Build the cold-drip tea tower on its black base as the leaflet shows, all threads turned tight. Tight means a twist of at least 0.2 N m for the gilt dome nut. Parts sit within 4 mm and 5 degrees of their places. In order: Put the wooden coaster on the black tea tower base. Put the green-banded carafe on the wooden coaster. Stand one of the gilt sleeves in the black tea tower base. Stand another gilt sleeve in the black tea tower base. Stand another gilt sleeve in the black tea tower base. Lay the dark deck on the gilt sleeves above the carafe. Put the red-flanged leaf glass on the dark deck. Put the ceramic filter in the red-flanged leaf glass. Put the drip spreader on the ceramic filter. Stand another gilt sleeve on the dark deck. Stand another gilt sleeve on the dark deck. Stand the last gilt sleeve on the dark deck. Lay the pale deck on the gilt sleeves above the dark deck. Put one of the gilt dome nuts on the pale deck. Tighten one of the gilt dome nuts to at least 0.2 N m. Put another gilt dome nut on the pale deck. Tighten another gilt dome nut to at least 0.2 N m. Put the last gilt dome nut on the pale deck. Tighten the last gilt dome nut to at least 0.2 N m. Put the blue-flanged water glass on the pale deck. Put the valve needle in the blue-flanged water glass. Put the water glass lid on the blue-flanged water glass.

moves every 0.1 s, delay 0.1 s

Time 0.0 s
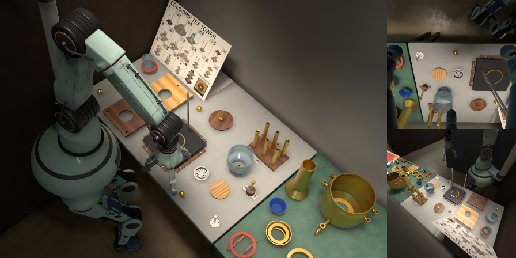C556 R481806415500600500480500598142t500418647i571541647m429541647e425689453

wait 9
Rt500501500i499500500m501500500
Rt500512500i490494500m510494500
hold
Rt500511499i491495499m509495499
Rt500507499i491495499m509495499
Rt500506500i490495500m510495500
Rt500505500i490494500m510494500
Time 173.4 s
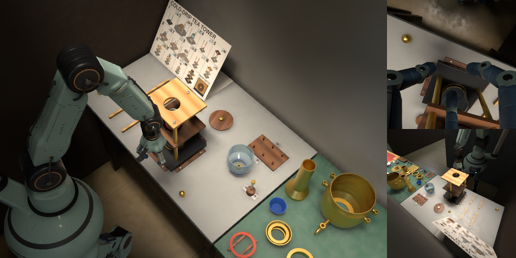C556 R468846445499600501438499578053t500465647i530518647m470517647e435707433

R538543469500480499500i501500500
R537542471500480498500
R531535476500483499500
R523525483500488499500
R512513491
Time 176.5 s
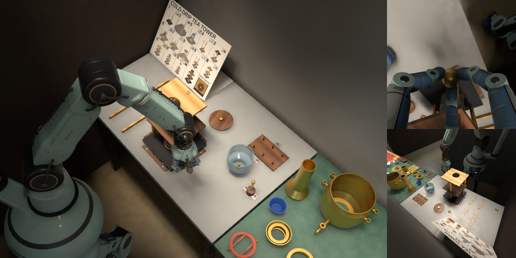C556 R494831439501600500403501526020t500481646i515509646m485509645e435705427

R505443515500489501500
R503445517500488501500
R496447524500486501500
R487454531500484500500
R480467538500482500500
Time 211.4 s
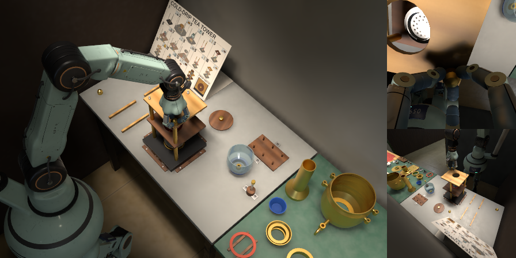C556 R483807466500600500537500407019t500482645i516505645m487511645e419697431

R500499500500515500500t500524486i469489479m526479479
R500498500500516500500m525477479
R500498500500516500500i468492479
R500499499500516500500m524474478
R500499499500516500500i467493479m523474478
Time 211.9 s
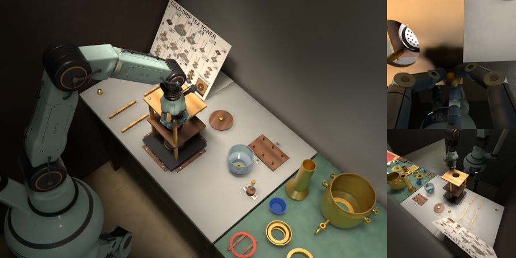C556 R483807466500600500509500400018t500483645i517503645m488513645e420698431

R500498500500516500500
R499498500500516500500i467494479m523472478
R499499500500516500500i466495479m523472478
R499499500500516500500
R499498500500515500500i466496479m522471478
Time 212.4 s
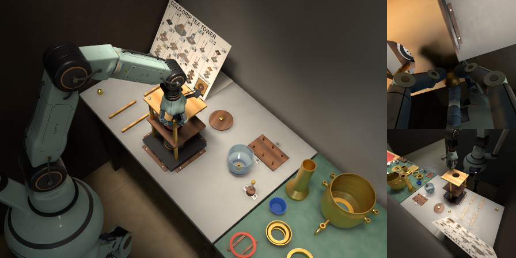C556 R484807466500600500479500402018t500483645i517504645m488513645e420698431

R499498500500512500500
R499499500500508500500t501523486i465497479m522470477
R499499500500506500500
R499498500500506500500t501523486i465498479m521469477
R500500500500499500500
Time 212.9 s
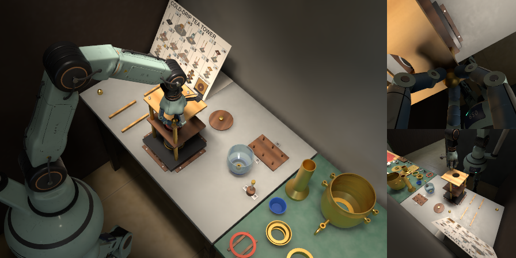C556 R484807466500600500462500407018t500483645i516504645m487513645e420698431

Rt501523486i465499479m521468477
hold
hold
Rt501523486i466499479
Rt501517491i475495485m522481483
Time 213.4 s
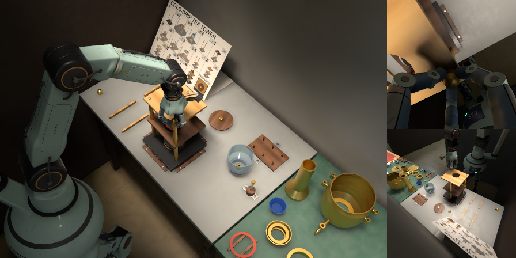C556 R484807466500600500465500406018t500483645i515506645m483509646e420698431

Rt500505498i492499497m507494497
Rt500498500i502500500m501502500
Rt500496500i503501500m498502500
Rt500495500i505503500m496503500
R499500500t500490501i507507501m493504500
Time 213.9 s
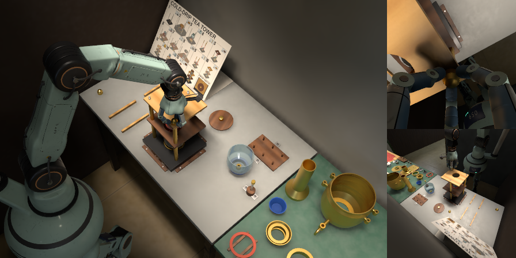C556 R484807466500600500464500407024t500480645i518506645m482511646e420698431

Rt500492501i508508501
Rt500495501i505506501
Ri502503501
hold
hold
Ri499500500
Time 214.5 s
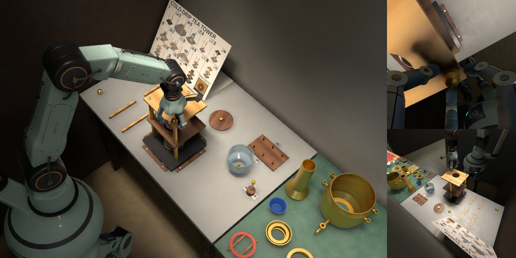C556 R483807466500600500464500407041t500472646i525515647m475514647e420698431

R500497500
R500486500
R500477500
R500483500
hold
hold
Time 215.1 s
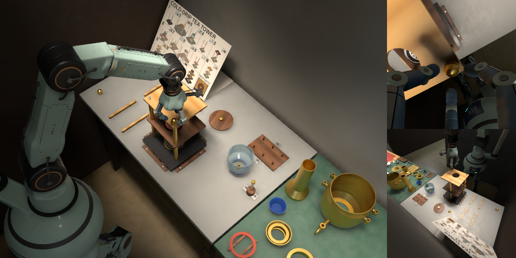C556 R483800466500600500464500407041t500472646i525515647m475514647e417696430

hold
R495490509500488500500t500493500i506503500m494503500
R490478520500475500500
R486468531500464500500m495503500
R484463538500456500500t500497500
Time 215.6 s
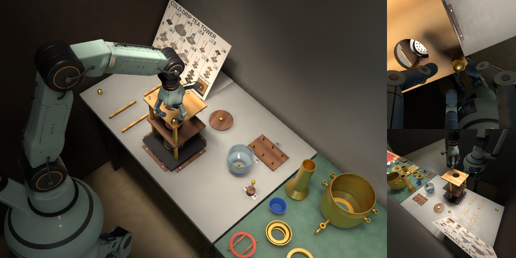C556 R481794472500600500489500401052t500466646i529517647m471517647e414695430

R480467541500452500500
R476476542500451501500
R472491542500452501500
R469505542501452500500
R467521538501452500500
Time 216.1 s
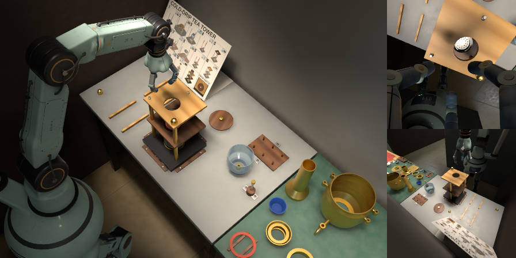C556 R468782495500600499572499431055t500464646i531518647m469518647e410696436

R466533533500452501500
R465539531500452501500
R465541531501452501500
R465543532501451501500
R466542530501452500500
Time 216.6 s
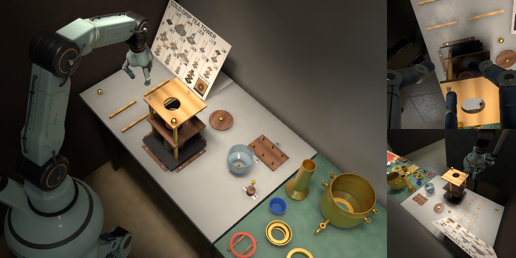C556 R449801513500600499599500515055t500464646i531518647m469518647e409701448

R465543531501451500500
R464542531501452501500
R465542531501452501500
R466541530501452500500
R466541531501451500500
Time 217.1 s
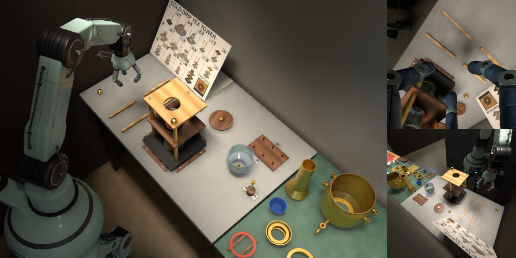C556 R430824530500600499547501588055t500464646i531518647m469518647e406713465

R465542531501451500500
R465542531501452500500
R465542531501452500500
R465542531501451500500
R465542531500451500500
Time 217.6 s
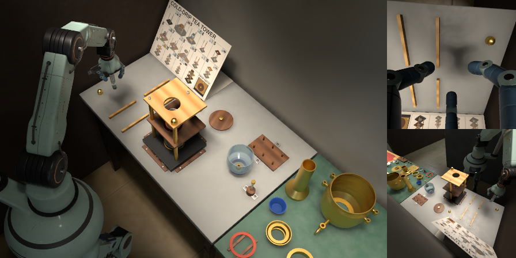C556 R411847548500600500457500590055t500464646i531518647m469518647e399732483

R466541530500453500500
R467539529501455501500
R473532524501462501500
R481523517501472500500
R490512509502485500500
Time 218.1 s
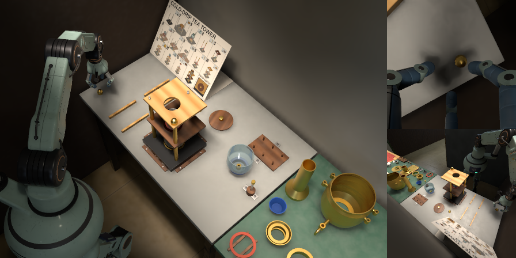C556 R395866561500600499407500536055t500464646i531518647m469518647e392751493

R497504503
hold
R501500500500500500500
hold
hold
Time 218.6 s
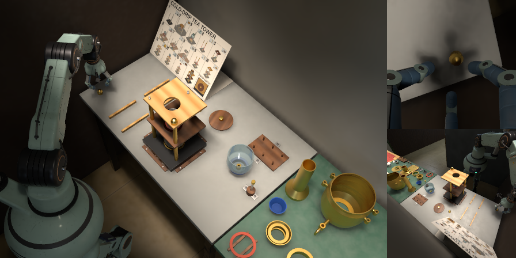C556 R392869564500600500403500523055t500464646i531518647m469518647e391755494

R498512494t500506500i494497500m505497500
R496523490t500512500i489494500m511494500
R496528492i489494500
R498525497t500512500i489493500m511494500
R500516499t500502500i496498499m503498499
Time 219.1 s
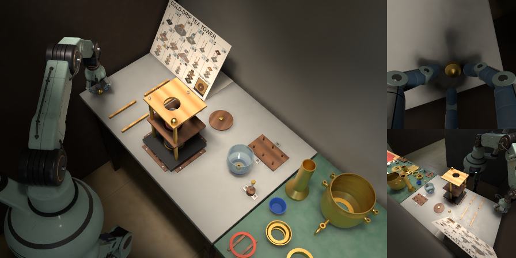C556 R391878561500600500403500523034t500475646i521512647m478513647e390760495

Rt500507498i490494496m509494496
Rt500513494i483490491m516490491
Rt500517492i479488488m520488489
Rt500515493i482490489m518490490
Ri483490490
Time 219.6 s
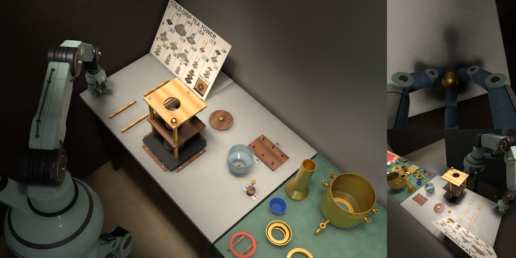C556 R391881561500600500403500523020t500481645i514508645m485509645e390761496

hold
hold
R502485498500499500500
R506469494500498500500
R516459484500493500500
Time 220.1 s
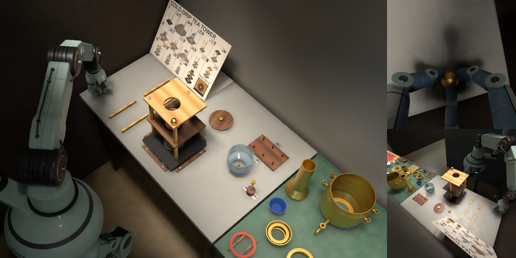C556 R392877560500600500403500522020t500481645i514508645m485509645e391755494

R526457474500489500500
R531456469500487500500
R533454467499486500500
R532456467499485500500
R532456467499485500500
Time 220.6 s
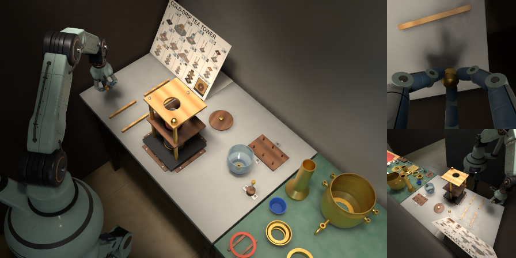C556 R406853545500600501400500501020t500481645i514508645m485509645e399728480

R533455466499485500500
R533455466499486500500m516489491
R533455467499486500500
R533456467498485499500
R534456466499485499500
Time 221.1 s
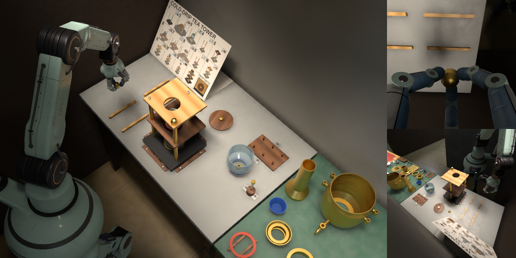C556 R424829527499600501404500473020t500481645i514508645m485509645e405708461

R535457466499486500500
R536458466499487500500
R537459465499488500500
R539464464499489499500
R540470464499490499500
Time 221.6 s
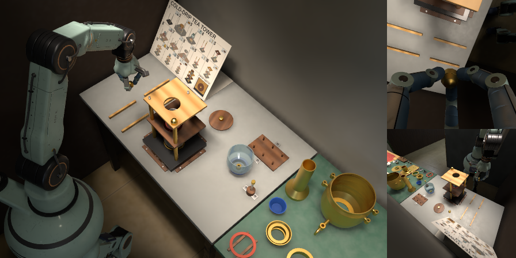C556 R443806508500600501413500451020t500481645i514508645m485509645e406697442

R535482469499493500500
R527493477499495500500
R516498487
hold
hold
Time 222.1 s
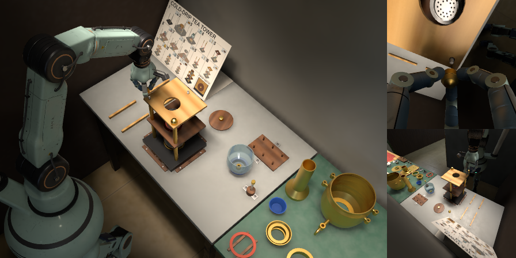C556 R457799495499600501418500442020t500481645i514508645m485509645e408696436

hold
R504504498
R507509496
R506510496
R502509499
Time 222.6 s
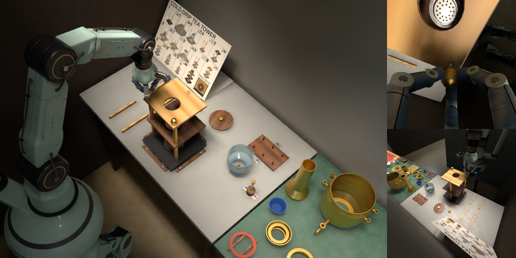C556 R459802494500600500418500442020t500481645i514508645m485509645e410696437

R500507500
R500505500
R500504500
R500504500
R499504500
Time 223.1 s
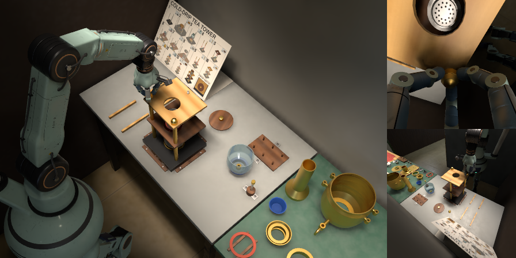C556 R459805494500600500418500442020t500481645i514508645m485509645e411697438

R499504500
hold
hold
hold
R500500501500523500500i484489490m516489490
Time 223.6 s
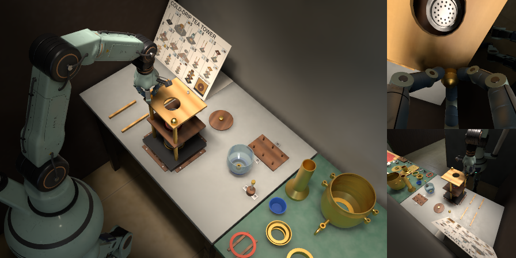C556 R459806494500600500418500442020t500480646i514509645m485509645e411697439

R499500501500546500500
R499500501500555500500i484489491m515488491
R500501501500556500500
R500501501500555501500
R500500501500555501500
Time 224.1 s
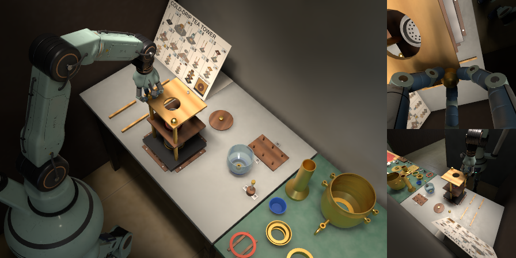C556 R459807495500600500406500535019t500480646i515508645m486509645e411697439

R501501501500555500500t500514494i484491491m513488491
R500501501500555500500
R501500501500555500500
R501501501500555501500
R501501500500555501500
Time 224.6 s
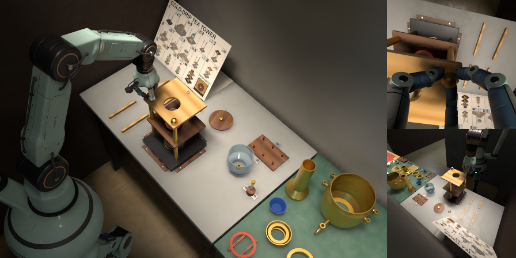C556 R459807495500600500483500599020t500480646i515508645m485508645e411698440

R501501500500555500500
R501501500500555500500
R501500500500555500500
R501501499500555500500
R501501499501555500500
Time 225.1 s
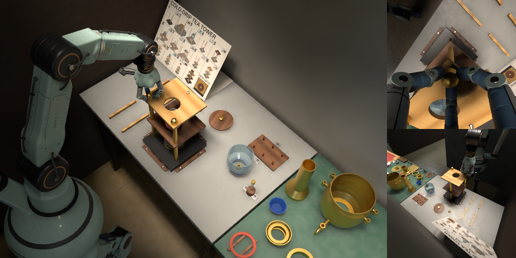C556 R460807495500600499576500564019t500480646i515508645m485508645e411698440

R500500499501555500500
R500501499500556500500
R500501499500555500500
R500501499500555500500
R500501499500555500500
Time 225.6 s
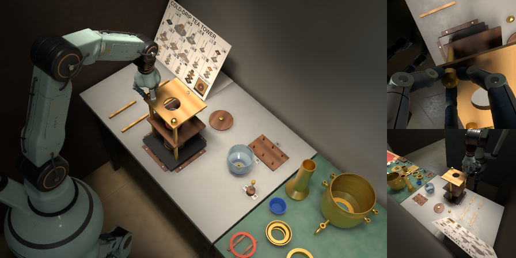C556 R460807494500600500594500465019t500480646i515508645m485508645e411698439

R500501499500555500500
R499501499500555500500
R499501500500555500500
R499501500500554500500
R499501500500554500500t500515493i485490491m513487491
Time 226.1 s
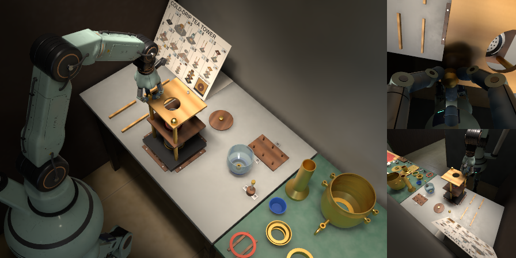C556 R459807494500600500518500402020t500480646i514508645m485508645e411697439

R499501500500555500500
R499501500500552500500
R500501501500532500500
R500501501499511500500
hold
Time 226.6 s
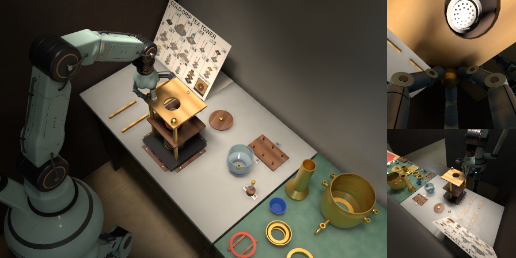C556 R459807494500600500449500414020t500480646i515508645m485508645e411697439

hold
R500500500500500500500
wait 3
R500500500500497500500t500513494i488491493m511490493
R500501500500494500500t500505498i495496498m505495498
R500501501500490500500t500499500i501500500m500501500
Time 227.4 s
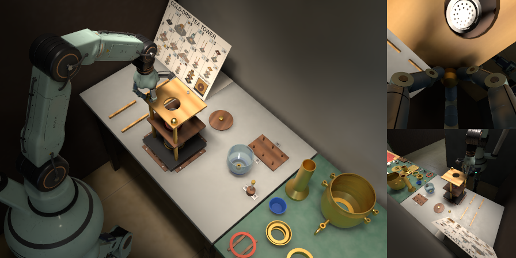C556 R459807494500600500452500412020t500480646i515508645m485508645e411697439

R500501501500484500500t500497500i502501500m498502500
R500501501500467500500t500496500i504502500m496502500
R500500500500450500500
R500499500500443500500
R500499500500442500500i503502500m498502500
